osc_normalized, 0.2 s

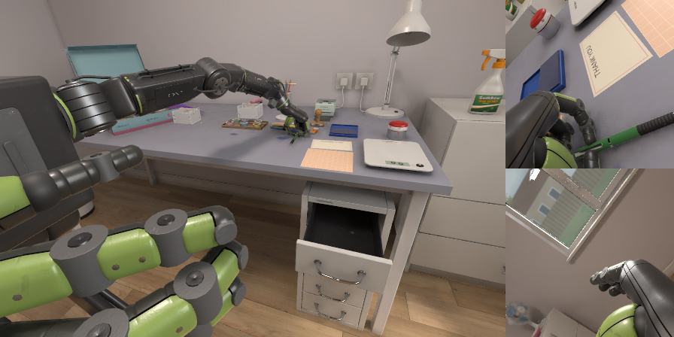R 459 -36 1009, 49 87 6, 87 -49 2, 96, tips 15 -12 123, 21 106 124, 4 106 125, -13 107 122, -28 104 102. L 373 804 738, 0 11 -99, -98 -18 -2, 0, tips 18 -36 106, 23 -55 107, 6 -45 62, -10 -44 56, -22 -42 50. Camera 553 -120 1075, -34 82 -45, 93 36 -5

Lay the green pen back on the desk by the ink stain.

[0.000, 0.000, 0.000, 0.000, 0.000, 0.000, -1.00, 0.000, 0.000, 0.000, 0.000, 0.000, 0.000, 0.000, 0.000, 0.000, 0.000, 0.000, 0.000, 0.000, 0.000, 0.000, 0.002, -0.004, 0.000, 0.000, 0.000, 0.000, 0.99, 0.000, 0.000, 0.000, 0.000, 0.000, 0.000, 0.000, 0.000, 0.000, 0.000, 0.000, 0.000, 0.000, 0.000, 0.000]
